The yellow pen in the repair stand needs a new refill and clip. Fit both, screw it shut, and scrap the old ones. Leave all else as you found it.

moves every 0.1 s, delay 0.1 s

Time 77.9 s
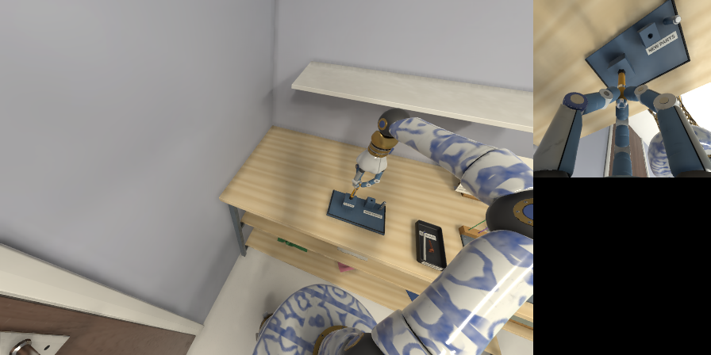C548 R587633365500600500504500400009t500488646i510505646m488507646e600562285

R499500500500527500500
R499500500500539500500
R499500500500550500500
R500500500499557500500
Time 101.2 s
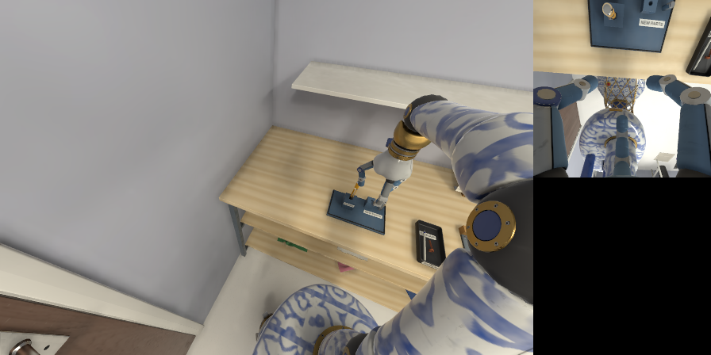C548 R583612340500600500566500425069t500457646i537522646m463521646e556533265

hold
hold
hold
hold
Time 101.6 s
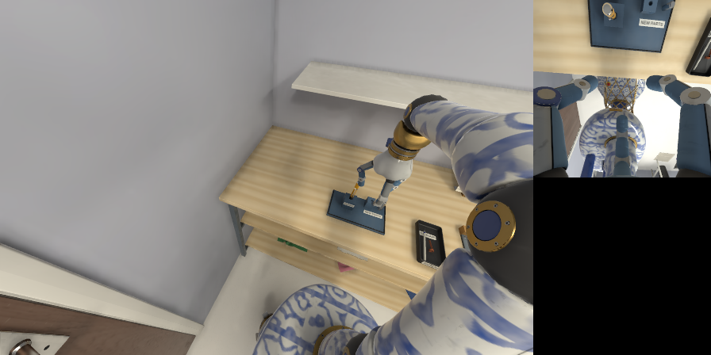C548 R583612340500600500566500425069t500457646i537522646m463521646e556533265

done
